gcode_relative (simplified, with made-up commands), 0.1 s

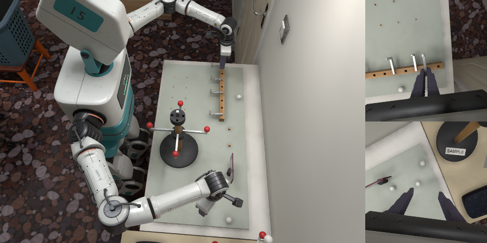R 493 -388 159, 0 0 -100, -56 -83 0, 76. L 553 344 112, 0 -1 -100, 1 100 0, 7. Base. Camera 414 -648 1235, -4 50 -87, 100 6 0

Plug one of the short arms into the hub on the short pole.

T2 G91 G1 X-5.0 Y-11.2 Z24.8 A0.0 B0.0 C0.0 S0.0
